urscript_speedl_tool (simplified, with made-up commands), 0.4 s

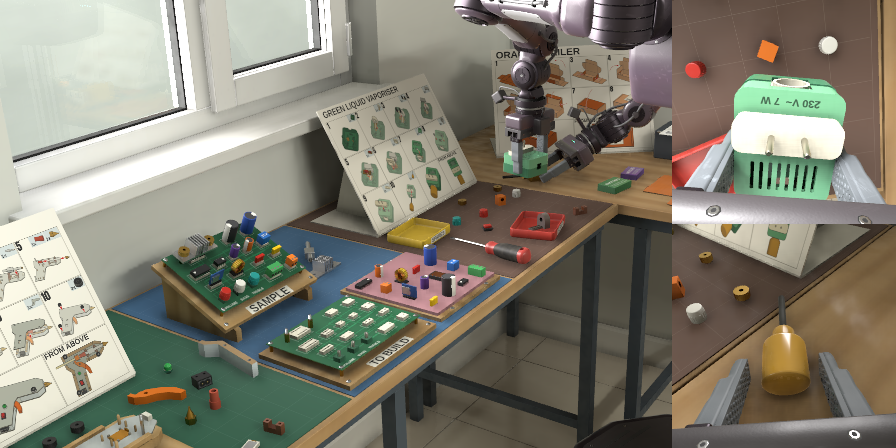R 463 718 2159, -87 48 -11, -13 0 99, 56. L 396 630 1963, 0 100 0, 81 0 59, 66. Base. Camera 1478, -2 36 93, 100 6 0

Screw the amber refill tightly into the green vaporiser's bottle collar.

right: speedl(in_tool([-0.001, 0.001, 0.000, 0.00, 0.00, 0.00]), a=5)
right: rq_move(248)
left: speedl(in_tool([0.010, -0.078, -0.057, 0.00, 0.00, 1.79]), a=5)
left: rq_move(126)
set_base([0.000, 0.000, 0.000])
